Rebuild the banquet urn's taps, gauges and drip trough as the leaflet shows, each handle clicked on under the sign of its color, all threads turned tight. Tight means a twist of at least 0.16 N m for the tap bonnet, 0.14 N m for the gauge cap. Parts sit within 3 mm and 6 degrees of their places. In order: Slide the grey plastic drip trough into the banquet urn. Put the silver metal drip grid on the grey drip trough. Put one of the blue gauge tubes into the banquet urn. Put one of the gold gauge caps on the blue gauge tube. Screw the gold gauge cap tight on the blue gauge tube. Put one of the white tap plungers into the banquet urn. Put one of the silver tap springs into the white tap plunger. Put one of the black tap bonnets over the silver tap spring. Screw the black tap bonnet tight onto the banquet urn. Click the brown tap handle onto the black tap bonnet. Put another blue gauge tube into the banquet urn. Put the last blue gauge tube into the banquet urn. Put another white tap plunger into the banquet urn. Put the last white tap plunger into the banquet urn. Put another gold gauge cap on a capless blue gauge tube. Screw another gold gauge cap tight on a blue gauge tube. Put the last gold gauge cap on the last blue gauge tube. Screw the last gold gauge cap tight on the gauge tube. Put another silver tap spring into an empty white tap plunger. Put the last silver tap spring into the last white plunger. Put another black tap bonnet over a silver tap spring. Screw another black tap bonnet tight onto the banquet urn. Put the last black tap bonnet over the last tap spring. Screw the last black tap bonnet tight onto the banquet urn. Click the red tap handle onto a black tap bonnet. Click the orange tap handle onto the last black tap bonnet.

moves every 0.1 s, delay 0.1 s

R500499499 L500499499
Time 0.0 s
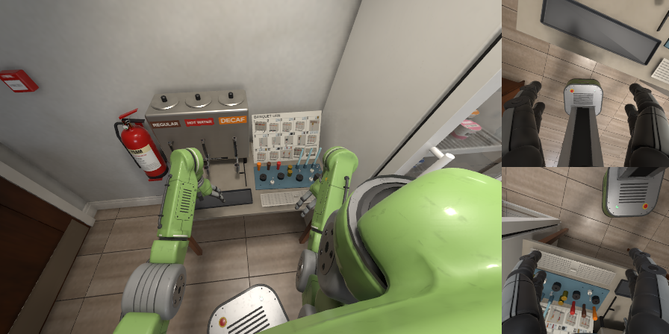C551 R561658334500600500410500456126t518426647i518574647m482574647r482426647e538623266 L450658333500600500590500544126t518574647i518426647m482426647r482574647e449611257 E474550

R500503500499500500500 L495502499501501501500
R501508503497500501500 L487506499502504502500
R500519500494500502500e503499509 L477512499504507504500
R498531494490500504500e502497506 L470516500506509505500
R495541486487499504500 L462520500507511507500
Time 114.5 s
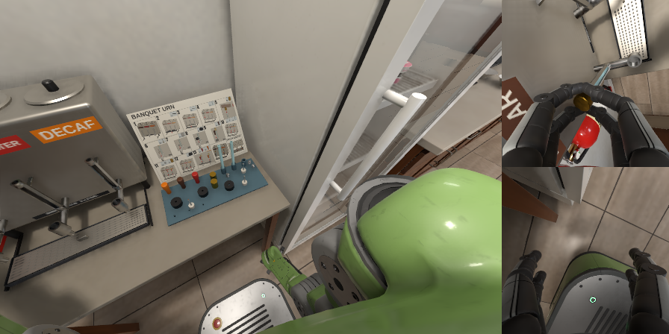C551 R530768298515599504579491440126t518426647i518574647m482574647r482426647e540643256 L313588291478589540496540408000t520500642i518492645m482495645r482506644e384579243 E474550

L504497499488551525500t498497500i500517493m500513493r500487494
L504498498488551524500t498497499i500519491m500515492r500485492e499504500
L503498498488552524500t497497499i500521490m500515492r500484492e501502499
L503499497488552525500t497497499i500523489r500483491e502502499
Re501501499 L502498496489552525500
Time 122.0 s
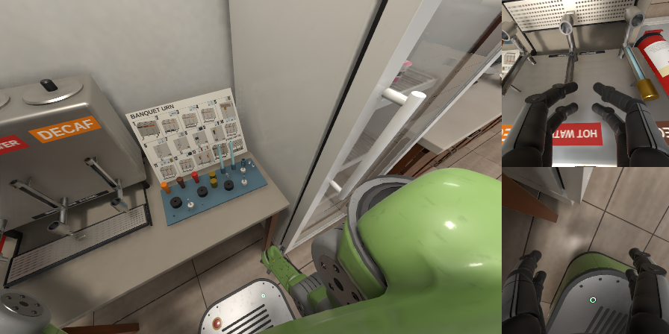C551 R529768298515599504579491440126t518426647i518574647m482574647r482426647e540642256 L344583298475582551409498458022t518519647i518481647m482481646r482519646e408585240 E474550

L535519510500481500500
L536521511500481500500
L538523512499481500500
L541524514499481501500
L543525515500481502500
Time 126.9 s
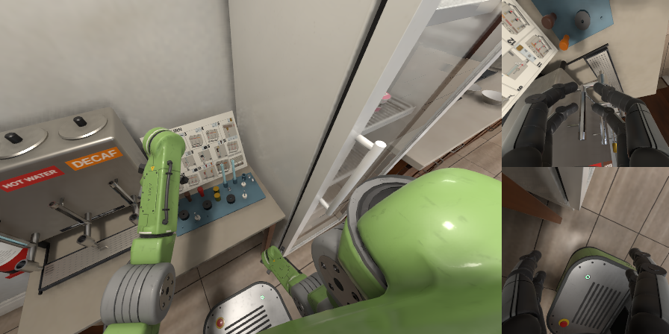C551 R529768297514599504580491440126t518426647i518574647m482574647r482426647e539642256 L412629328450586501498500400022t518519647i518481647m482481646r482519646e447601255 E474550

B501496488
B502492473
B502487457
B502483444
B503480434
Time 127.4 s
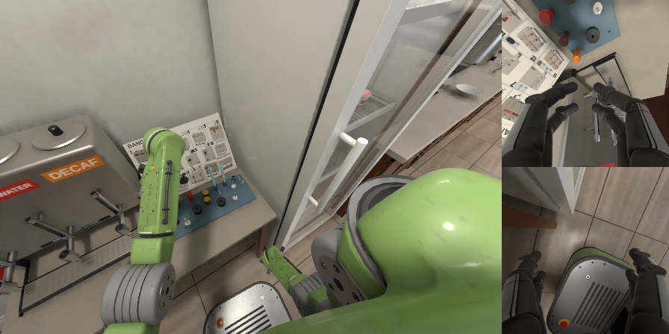C551 R530768298515599504579491440126t518426647i518574647m482574647r482426647e539642257 L413629329450587501498500400022t518519647i518481647m482481646r482519646e446601254 E474550

B503478428
B503477427
B503479430
L500499498 B503481437
B503484447
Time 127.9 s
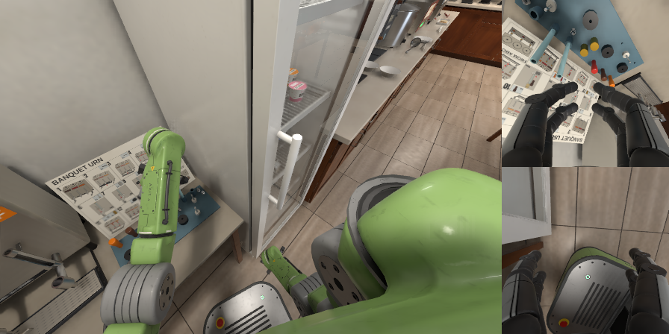C551 R529768297514599504580491440126t518426647i518574647m482574647r482426647e537642255 L412629328450586501498500400022t518519647i518481647m482481646r482519646e445601253 E474550

B502488462
B501494478
hold
hold
hold
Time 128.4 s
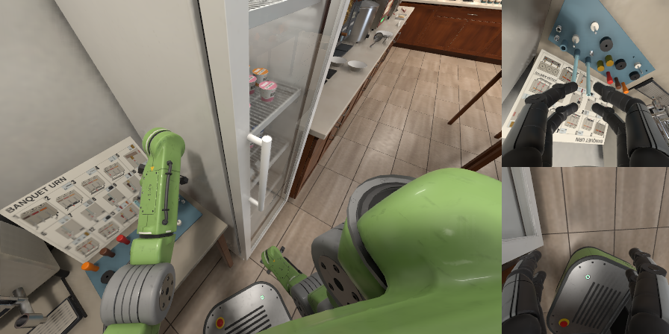C551 R529768297514599504580491440126t518426647i518574647m482574647r482426647e539642255 L412629328450586501498500400022t518519647i518481647m482481646r482519646e446601255 E474550

hold
hold
L502508502
L502518505500501500500
L501528508500502501500
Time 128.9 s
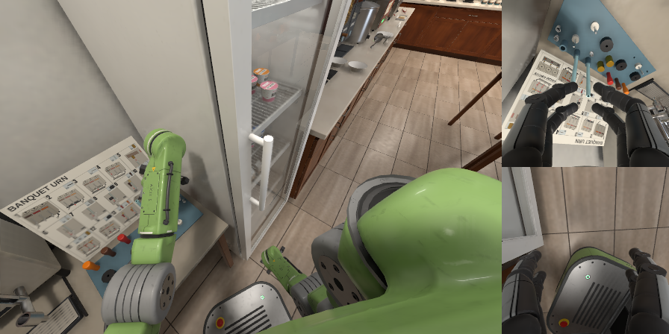C551 R529768297514599504579491440126t518426647i518574647m482574647r482426647e539642256 L412631329450586501498500400022t518519647i518481647m482481646r482519646e446601255 E474550

L501534510500503501500
L499541512
L496543512501500500500
L493538510501499499500
L493531507501498499500
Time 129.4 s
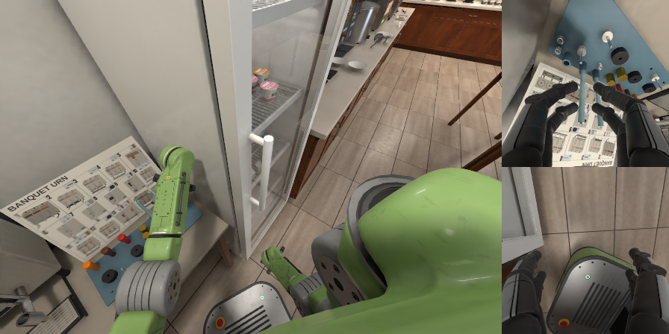C551 R529768297514599504579491440126t518426647i518574647m482574647r482426647e539642256 L411651335449586501496499400022t518519647i518481647m482481646r482519646e447609258 E474550

L494522505
L496514503501499500500
L498507501
hold
hold
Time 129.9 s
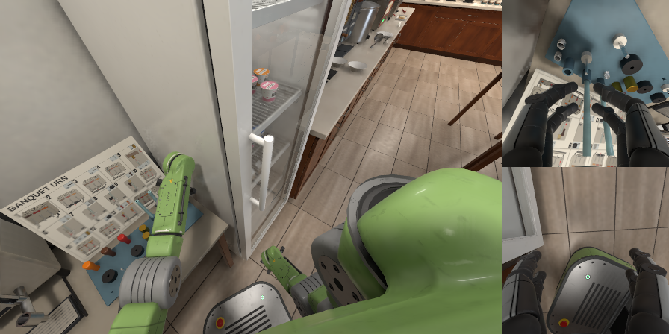C551 R529768297514599504579491440126t518426647i518574647m482574647r482426647e539642256 L409660337450586500499500400022t518519647i518481647m482481646r482519646e445611260 E474550

hold
L500506498t500499500i500501500r500499500
L499513498t500495498i500506498m500505498r500494498
L499517498t500497500i500502500m500501500r500498500
L499516499501500500500t500498500i500502500m500502500r500498500
L500513499t500497499i500505499m500505499r500496499
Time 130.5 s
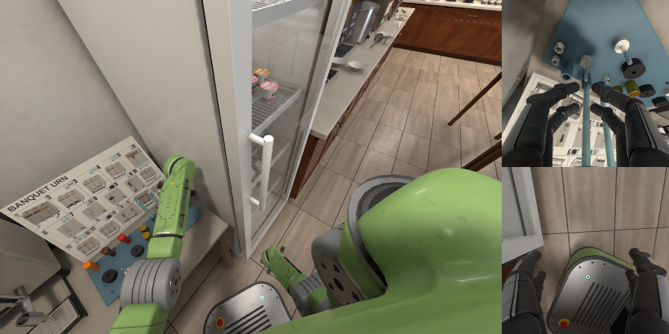C551 R529768297514599504579491440126t518426647i518574647m482574647r482426647e539642256 L409664337450586501499500400015t518515646i518484646m482484645r482515646e445613260 E474550

L500509499t501500500i500500501m500499500r500500501
L500504499t500501501m500500501
Lt500502501i500498501
Lr500501500
Lt500497500i500503500m500502500r500497500
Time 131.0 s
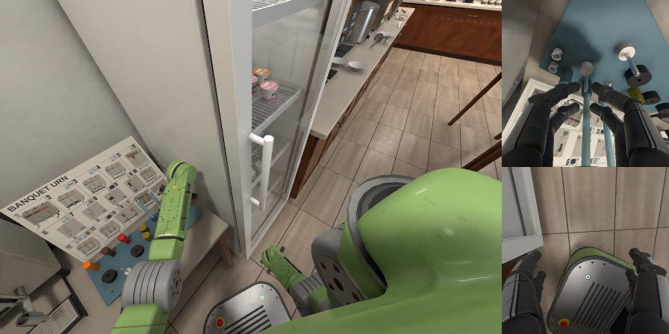C551 R529768297514599504579491440126t518426647i518574647m482574647r482426647e539642256 L409668337450586501498501400015t519516647i518484647m482484647r482516647e445615259 E474550

Lt500495500i500505500m500505500r500494500
Lt500495500i500505500m500505500
Lt500495500i500506500m500505500r500494500
Lt500495500i500506500m500505500r500494500
Lt500495500i500506500m500505500r500494500
Lt500500499i500501499m500505500
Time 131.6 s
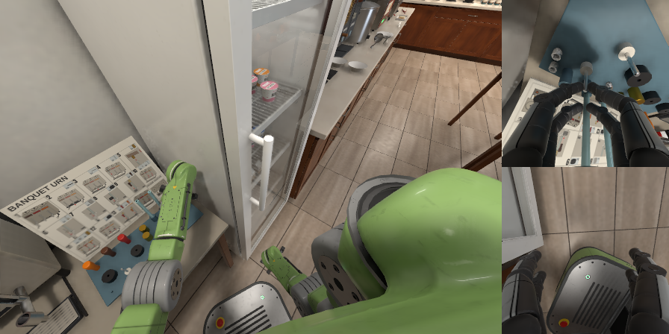C551 R529768297514599504579491440126t518426647i518574647m482574647r482426647e539642256 L409668337450586501498501400003t519509647i518490647m482490647r482508647e445615259 E474550

Lt500497499i500505498m500502499r500497499
Lt500493497i500510496m500506497r500493496
Li500509496
L500498499i500509496m500506497
L500493499
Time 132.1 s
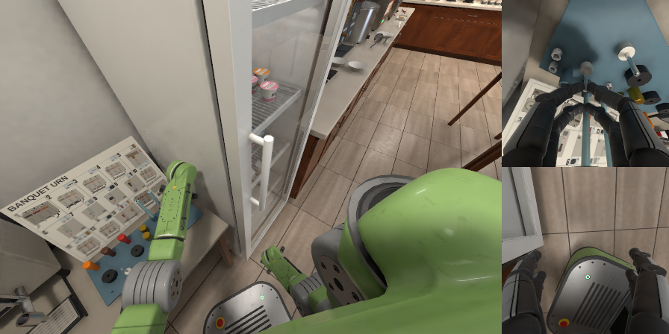C551 R529768297514599504579491440126t518426647i518574647m482574647r482426647e539642256 L409668337450586501498501400001t519508647i518491647m482493646r482505646e445615259 E474550

L500487499
L501482499
L500480499
L500482499
L500487499
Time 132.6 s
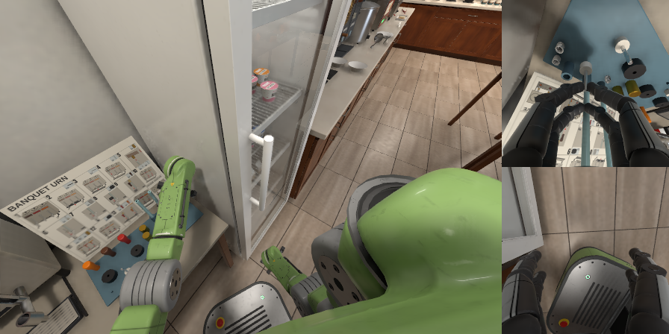C551 R529768297514599504579491440126t518426647i518574647m482574647r482426647e539642256 L409662337450586502498501400001t519508647i518491647m482493646r482505646e445613259 E474550

L500493499
hold
L500499499
hold
L500499498
L501496491
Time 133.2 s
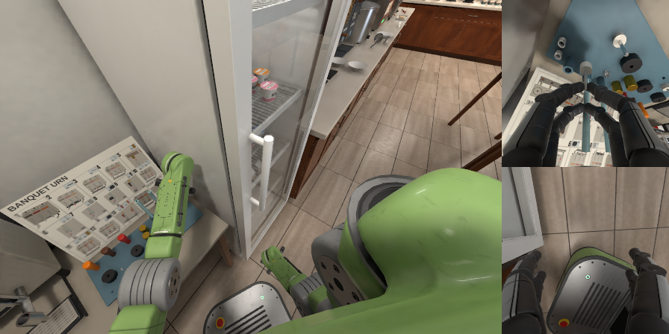C551 R529768297514599504579491440126t518426647i518574647m482574647r482426647e539642256 L409658337450586501498501400001t519508647i518491647m482493646r482505646e445611259 E474550

L501491482
L500486472499501499500
L496483464499502498500
L489480458500503497500
L480478457500504495500e495504463
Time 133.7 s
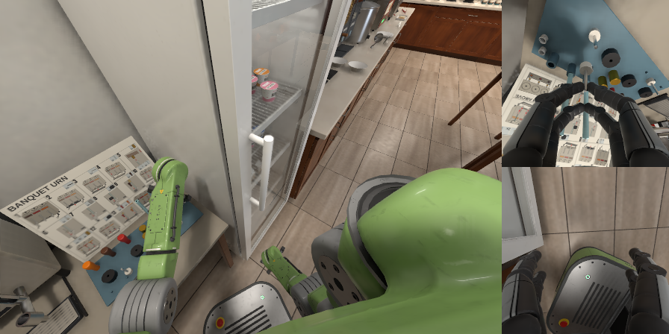C551 R529768297514599504580491440126t518426647i518574647m482574647r482426647e539642256 L408653325451587502496501400001t519508647i518491647m482493646r482505646e445612250 E474550

Re501500499 L468481462501505493500e491509472
L457485469502506492500e488508481
Re500499500 L450491476503507491500e486504488
L447495479505507490500e483500493
Re500499500 L449498476506507490500e484502492
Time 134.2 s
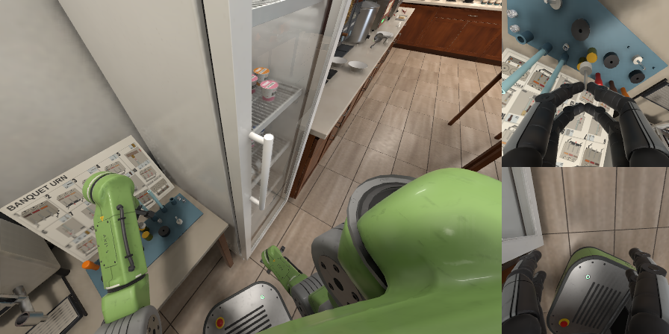C551 R529767298514599504580491440126t518426647i518574647m482574647r482426647e539641256 L389645309465593511485506401001t519508647i518491647m482493646r482505646e441615236 E474550

L452499470507507491500
L456500465507506493500
L459501461507505494500
L462501458507505495500
L464500457508505497500
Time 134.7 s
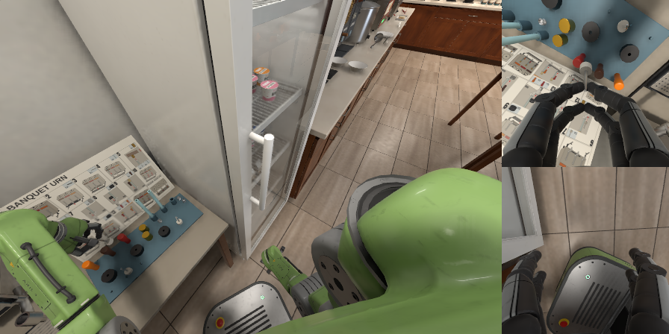C551 R529767298514599504579491440126t518426647i518574647m482574647r482426647e539641256 L366645292482595526476522405001t519508647i518491647m482493646r482505646e433615231 E474550

L468498455508504499500
L473495452507504500500
L481489449506503501500
L486485449506503503500
L489480450505503505500
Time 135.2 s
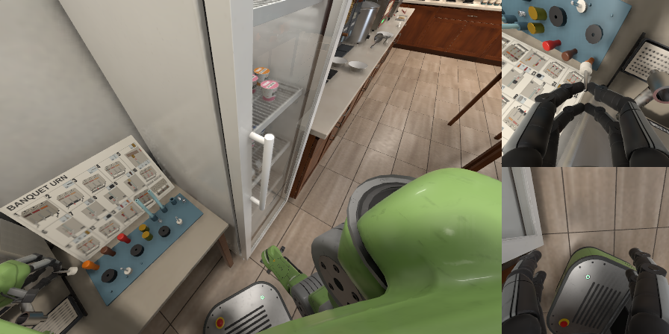C551 R529767298514599504579491440126t518426647i518574647m482574647r482426647e540641256 L352642268486590540470535411001t519508647i518491647m482493646r482505646e430615224 E474550

L489475452504503506500
L486473454503502506500
L481473456502501508500
L475478458500501510500
L471485458499501512500
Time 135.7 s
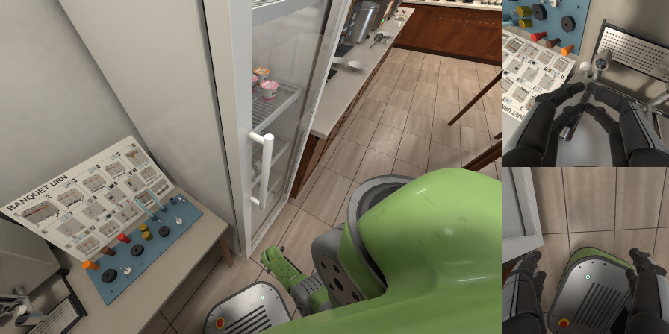C551 R529767298514599504579491440126t518426647i518574647m482574647r482426647e539641256 L344629244476585547461536415001t519508647i518491647m482493646r482505646e428611217 E474550

L468494458497501512500
L467502458496501512500
L468505457495501512500
L469505456494501512500
L471503455492501511500
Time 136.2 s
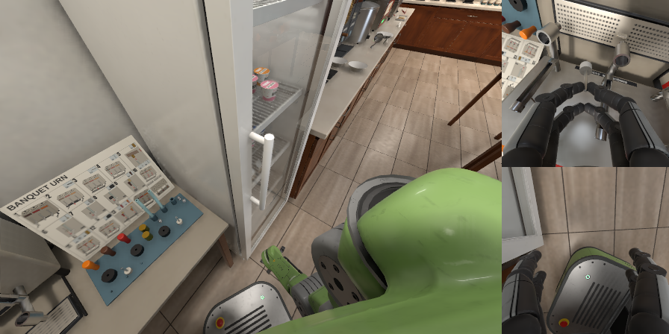C551 R529767298514599504579491440126t518426647i518574647m482574647r482426647e540641256 L327628221461581544452523415001t519508647i518491647m482493646r482505646e419613211 E474550

L471501454492501509500
L471501455492502507500
L470501455492503505500
L470502458491504503500
L471502461492504500500
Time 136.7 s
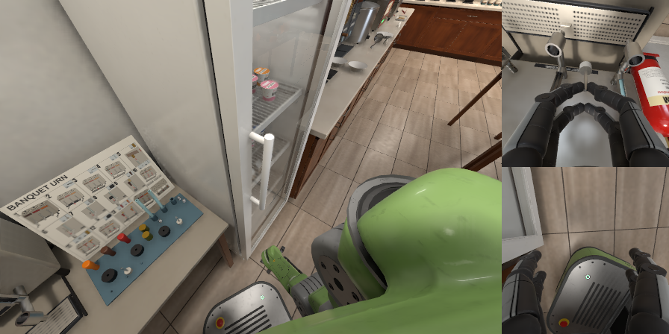C551 R529767298514599504579491440126t518426647i518574647m482574647r482426647e540641256 L311629197454581535446506416001t519508647i518491647m482493646r482505646e407611202 E474550

L475503467493503498500
L479503474494502497500
L486502482496501498500
L491500489497500498500
Lt500493497i500508497
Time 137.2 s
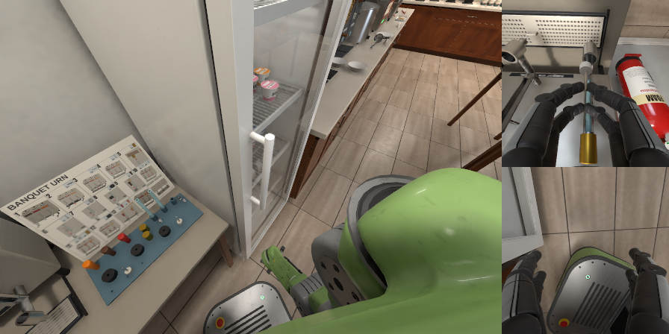C551 R530767298515599504579491440126t518426647i518574647m482574647r482426647e540641256 L301631182459586531441501419001t519508647i518491647m482493646r482505646e394602193 E474550

L499499500
hold
hold
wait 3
L502499501
hold
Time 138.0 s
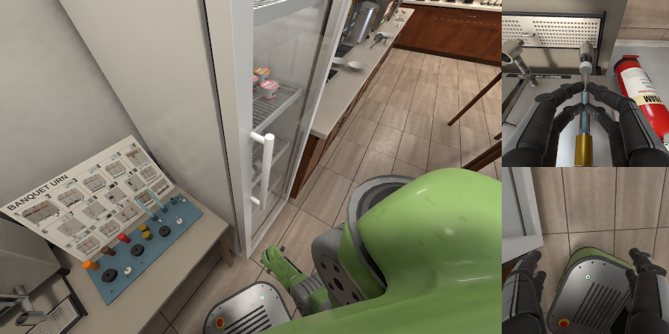C551 R529767298515599504579491440126t518426647i518574647m482574647r482426647e540641256 L300631182460587529442500419001t519508647i518491647m482493646r482505646e392601193 E474550

hold
hold
L501504499
L501508498
L501509498
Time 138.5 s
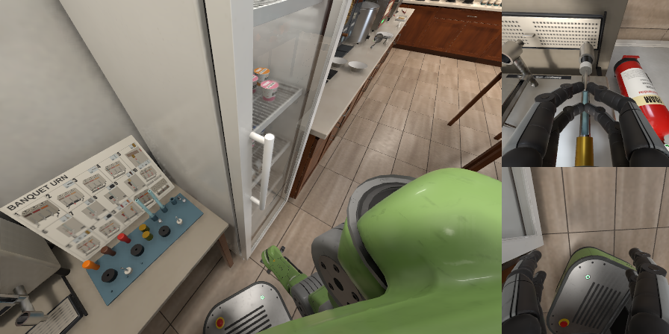C551 R529767298515599504579491440126t518426647i518574647m482574647r482426647e540641256 L300633182460587529442500419001t519508647i518491647m482493646r482505646e392602193 E474550

L501507499
L502507500
L502508500
L501512500
L501514500
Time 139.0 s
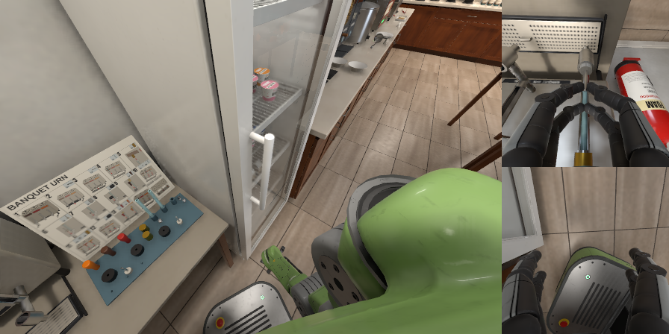C551 R529767298515599504579491440126t518426647i518574647m482574647r482426647e540641256 L300637181460587529442500419001t519508647i518491647m482493646r482505646e393604193 E474550

L501513500
L501509500
L501504500
hold
hold
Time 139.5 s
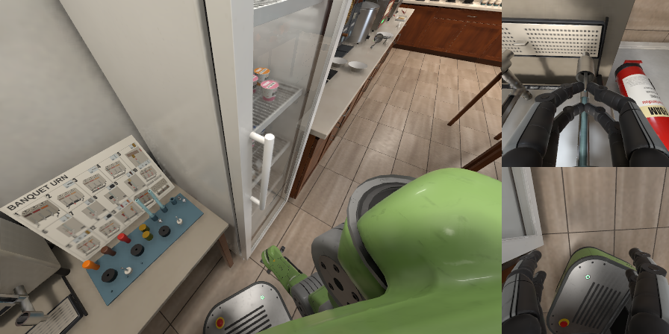C551 R530767298515599504579491440126t518426647i518574647m482574647r482426647e540641256 L300643181460587529442500419001t519508647i518491647m482493646r482505646e394607193 E474550

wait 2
E506500
E525499
E553497
E586495
E616493
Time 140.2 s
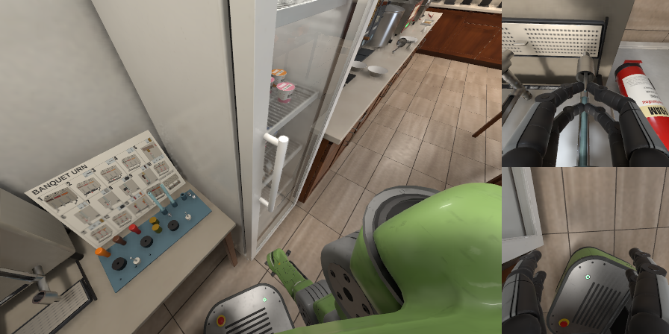C550 R538767293515599502572491431126t518426647i518574647m482574647r482426647e543641251 L296643206463587534432500426001t519508647i518491647m482493646r482505646e390607206 E481550

E640492
E655492
E662491
E659492
Lm500505498r500495497 E647492
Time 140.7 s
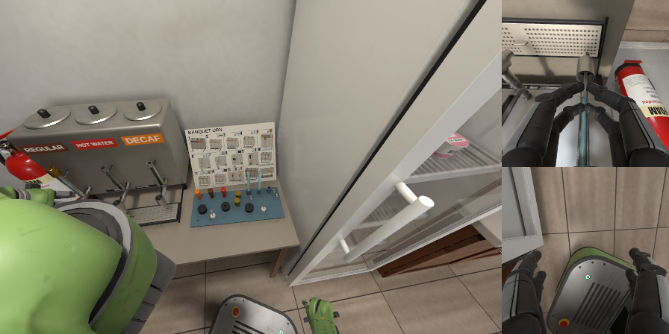C548 R572768248513599492505491401126t518426647i518574647m482574647r482426647e546642213 L335644349496587550400500492001t519508647i518491647m482493646r482505646e404608285 E524547

E625493
E596495
E561497
Lm500504498r500496497
Lr500495498
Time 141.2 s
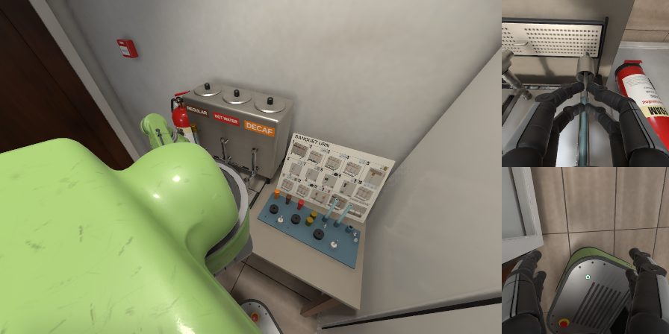C546 R571768205506599486451491413126t518426647i518574647m482574647r482426647e531643189 L425644417523587544412500547001t519508647i518491647m482493646r482505646e450608325 E557546

hold
hold
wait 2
Lt500494497i500507497r500496498
Lt500497499i500503499m500501499r500499499
Lt500501500i500499500m500498500r500502500
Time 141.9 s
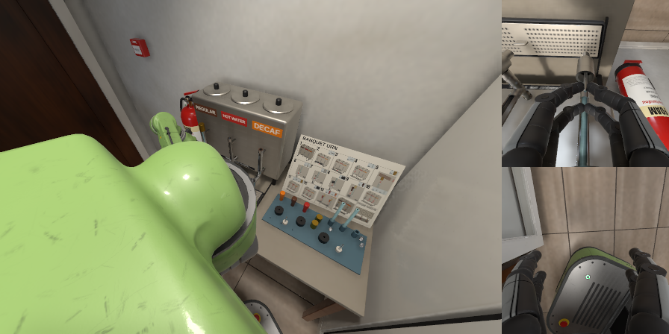C546 R571768203506599486449491415126t518426647i518574647m482574647r482426647e530643188 L430644419525587543413500549001t519508647i518491647m482493646r482505646e452608327 E558546

Lm500497500r500503500
Lt500502500i500499500m500497500r500503500
Lt500502500i500498500m500497500r500503500
Lt500504500i500496500m500496500r500504500
Lt500506499i500494499m500494500r500507500
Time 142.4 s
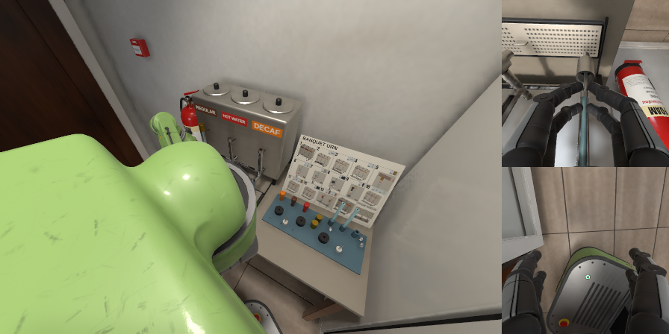C546 R571768203506599486449491415126t518426647i518574647m482574647r482426647e530643188 L430644419525587543413500549007t519511647i518488648m482489646r482509646e452608327 E558546

Li500496500m500495501r500506501
Lt500502500i500498500m500497501r500505501
Lr500502501
L500493499i500500499r500501500
L501484499t500501500i500499499r500501500
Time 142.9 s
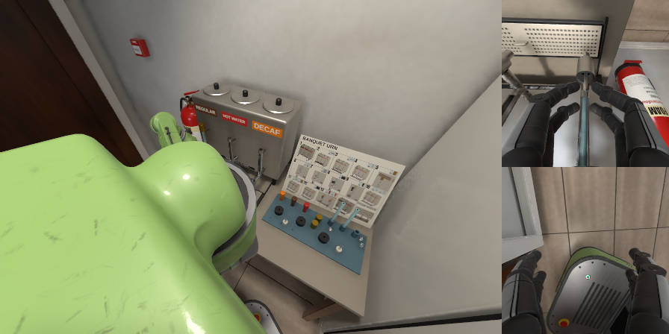C546 R571768203506599486449491415126t518426647i518574647m482574647r482426647e530643188 L430644419525587543413500549016t519516647i518484647m482484647r482516647e452608327 E558546

L509478494499500501500t500504500i500496500m500496500r500504500
L521477487497500502500i500496500
L534484479495496503500m500497500
L544492474493489504500
L549500470492486504500
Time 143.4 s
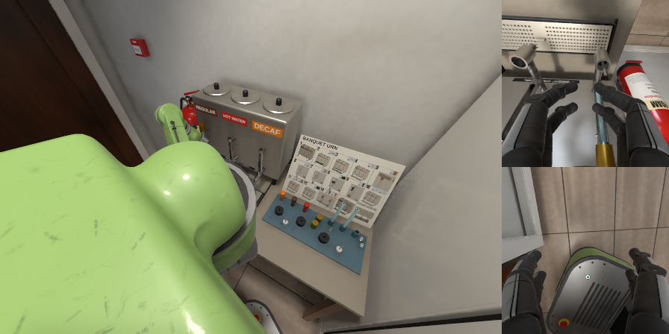C546 R571768203506599486449491415126t518426647i518574647m482574647r482426647e530643188 L440635413520589540411499545023t519520647i518480647m482480647r482519647e457607324 E558546

L549504469492486503500
L548508469493486502500
L547510468494487502500
L546510467495488503500
L547509467496488502500
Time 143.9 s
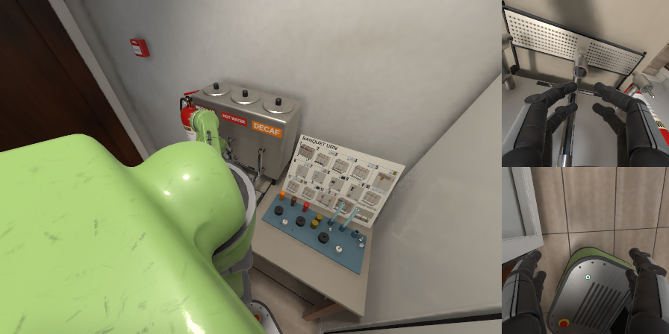C546 R570768203506599486449491415126t518426647i518574647m482574647r482426647e530643188 L464638398505594534402497521023t519520647i518480647m482480647r482520647e474613310 E558546

L548508467496488501500
L548507468497488501500
L548506470498488500500
L550505473499487499500
L551504480500485498500
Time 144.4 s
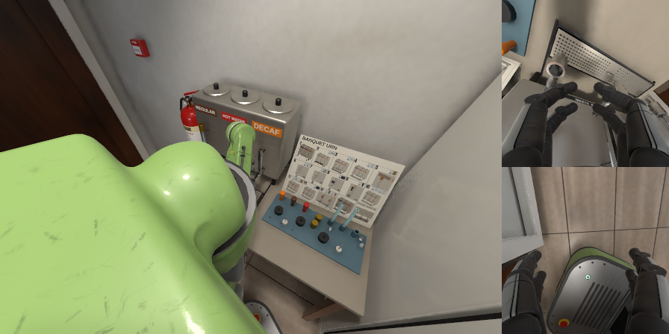C546 R570768203506599486449491415126t518426647i518574647m482574647r482426647e530643189 L488642382495595530400495500023t519520647i518480647m482480647r482520647e483616295 E558546

L552503487501483497500
L549503494502482496500
L545502499503482494500
L541503499503482493500
L539504495503482493500
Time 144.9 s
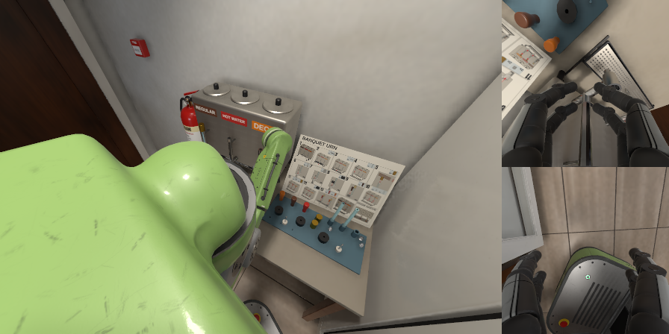C546 R570768203506599486449491415126t518426647i518574647m482574647r482426647e530643189 L513644378491594532405502468023t519520647i518480647m482480647r482520647e489614293 E558546

L539506489503483493500
L540506484503483492500
L542504483502482492500
L545501483501482492500
L549497486501483492500
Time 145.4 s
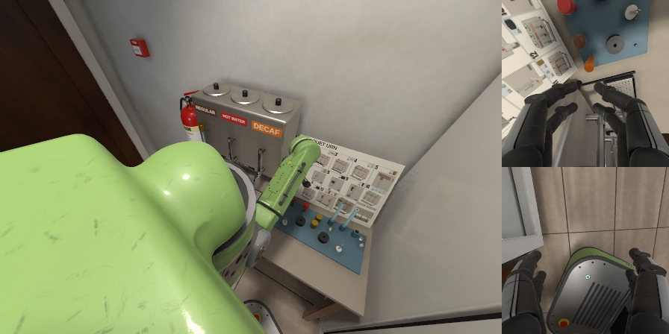C546 R570768203506599486449491415126t518426647i518574647m482574647r482426647e530643189 L535646372492594534421515440023t519520647i518480647m482480647r482520647e495612293 E558546

L552495488501483491500
L553492489500483492500
L553490489500483492500
L553489489499484492500
L553490488499485493500
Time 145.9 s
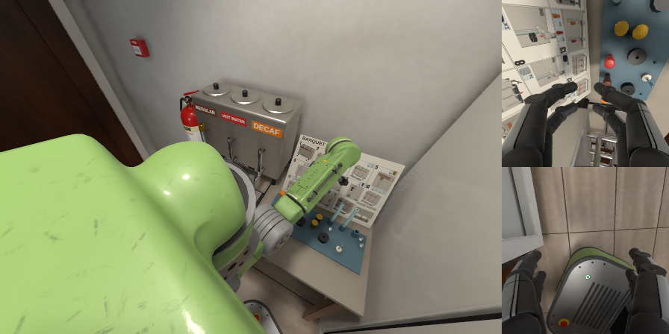C546 R570768203506599486449491415126t518426647i518574647m482574647r482426647e530643189 L565643366494595532449525418023t519520647i518480647m482480647r482520647e511603299 E558546

L553490485498485493500
L552491482498485493500
L551492479497484493500
L549493476497484493500
L546495472497483493500
